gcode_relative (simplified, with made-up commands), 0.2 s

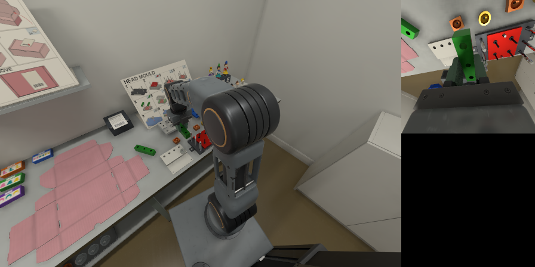R 447 13 150, 0 0 -100, 17 -99 0, 25. Base. Head -27 49. Camera 10 131 611, 58 -30 -76, -45 -89 0

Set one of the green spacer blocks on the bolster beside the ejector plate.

G91 G1 X-23.8 Y-28.3 Z3.2 A0.2 B0.4 C2.2 S0.0
